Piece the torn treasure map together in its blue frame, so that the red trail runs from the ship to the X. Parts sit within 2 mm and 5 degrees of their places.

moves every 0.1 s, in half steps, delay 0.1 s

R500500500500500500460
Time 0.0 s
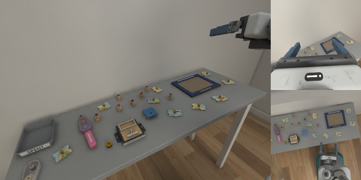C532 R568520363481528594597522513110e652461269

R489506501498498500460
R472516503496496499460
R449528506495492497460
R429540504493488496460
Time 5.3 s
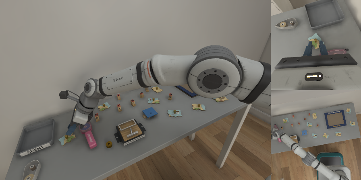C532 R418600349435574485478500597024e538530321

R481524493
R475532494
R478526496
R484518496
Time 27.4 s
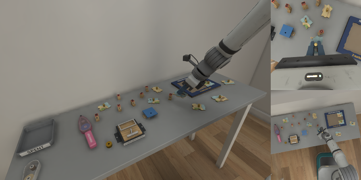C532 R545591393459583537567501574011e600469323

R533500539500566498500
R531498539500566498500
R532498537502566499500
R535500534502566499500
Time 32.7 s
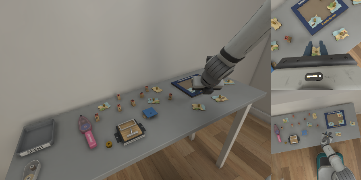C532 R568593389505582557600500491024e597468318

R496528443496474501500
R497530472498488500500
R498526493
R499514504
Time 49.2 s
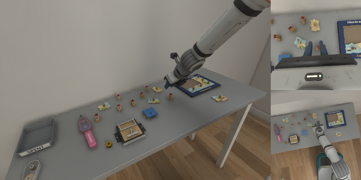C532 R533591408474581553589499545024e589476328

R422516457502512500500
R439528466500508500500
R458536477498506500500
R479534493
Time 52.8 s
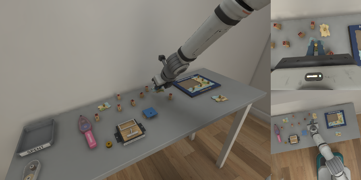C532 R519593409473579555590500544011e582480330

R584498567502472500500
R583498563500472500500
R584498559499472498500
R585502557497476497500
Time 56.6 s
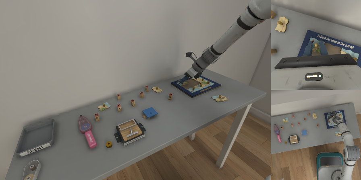C532 R562603441456581539566500575024e606491355

R461438492501494502500
R428448484501484502500
R403466477502476500500
R389486474500472500500
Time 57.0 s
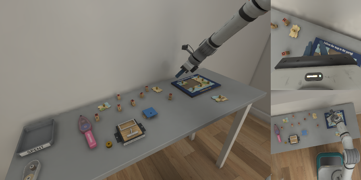C532 R554593440453580537562500579024e604486350

R386496471500470502500
R387498467499470504500
R385498466501468504500
R385500464501468502500
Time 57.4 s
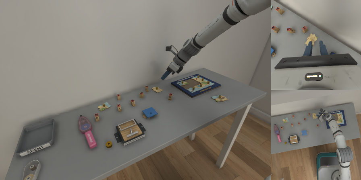C532 R528591433445580525542500591024e595490350

R388500463501468502500
R389498459501470504500
R391498458501470504500
R392498456499472504500
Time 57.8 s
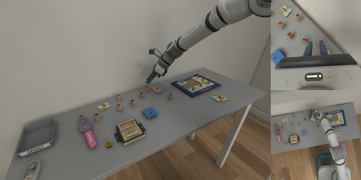C532 R507591426440579514522500597024e584496350

R392500454499472504500
R393498452499474504500
R393498450501476504500
R393498450501478504500
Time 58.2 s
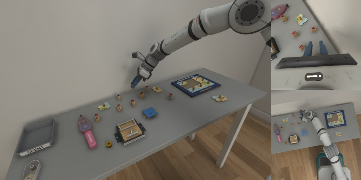C532 R482591415436577500500501600024e573505350

R395500449501480504500
R398506447500484506500
R404514447500486506500
R425530456499490504500
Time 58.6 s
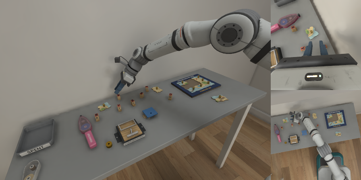C532 R460591404435575491487500599024e562515347

R448540470500494502500
R471538484
R483528494
R494514499
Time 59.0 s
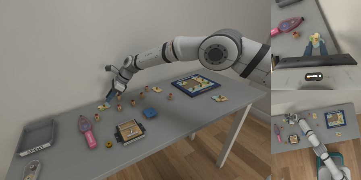C532 R450598398435575489483500599024e555526346

hold
hold
R500500500
hold
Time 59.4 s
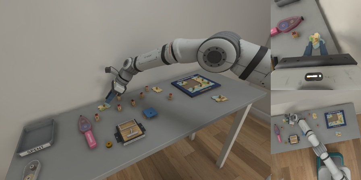C532 R450600398434574489483500599024e554528346

R494506500
R484516500
R476526498
R474528496
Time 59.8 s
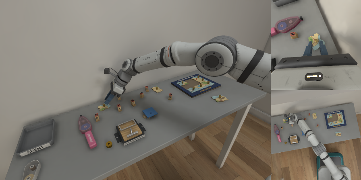C532 R447603398434575489483500599024e553531346

R480520497
R486514498
R492508498
R496504499
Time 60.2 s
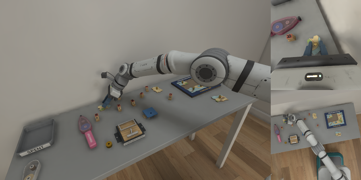C532 R444606398434575489483500599024e551539346

hold
hold
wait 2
R500498500500500500476
hold
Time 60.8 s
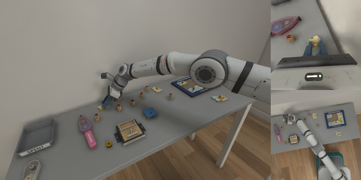C532 R443607398434574489483500599024e551540346

hold
hold
hold
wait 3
R500484500
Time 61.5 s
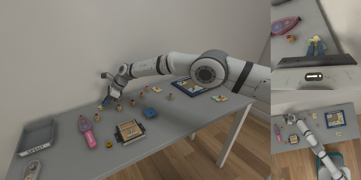C532 R443607398434574489483500599011e551540346

R502466500
R511446505500502500500
R524436510500506500500
R547438525500514500500
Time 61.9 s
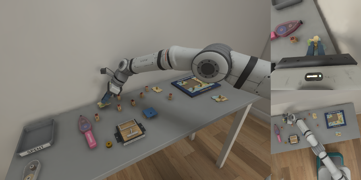C532 R444601398434574489484500599011e551536346

R569450536500524502500
R586470545500534502500
R594486545499542504500
R598494546501550504500
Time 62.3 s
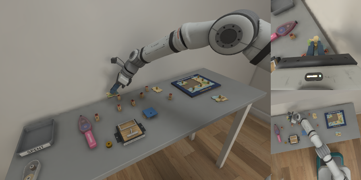C532 R459590406432573502503500600011e560515345

R598498546500558506500
R592500542503564505500
R587502539503566505500
R584500536501566502500
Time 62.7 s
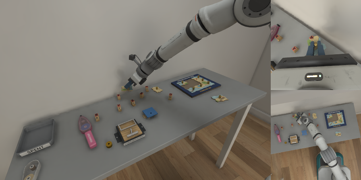C532 R479590415435570531544501590011e569499342

R580500533500566500500
R577500530500566500500
R577502528500568500500
R580502527499570498500
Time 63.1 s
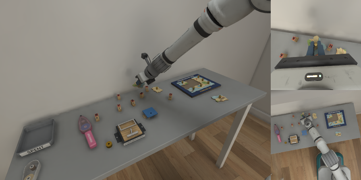C532 R496590423456569558580502560011e573492337

R579504522499570498500
R576502519498570500500
R574500517498570500500
R572500516496570499500
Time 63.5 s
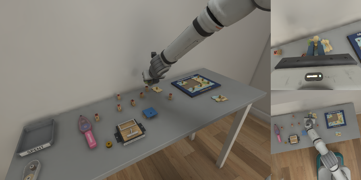C532 R513590427489570571599502514011e572491335

R571500512496570499500
R569500512496570501500
R570500510498570501500
R570502508498570501500
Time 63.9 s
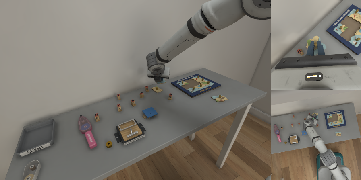C532 R528590430524572565593501464011e570495337

R571500504498568501500
R572498502498568501500
R572500502498570501500
R574500502498570500500
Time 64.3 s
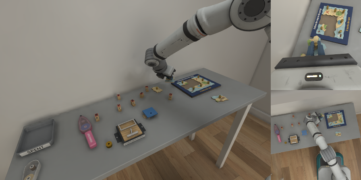C532 R541590430548574548569502428011e569501343

R576502501498568500500
R581504498498568500500
R581510498498566500500
R570524499499556498500
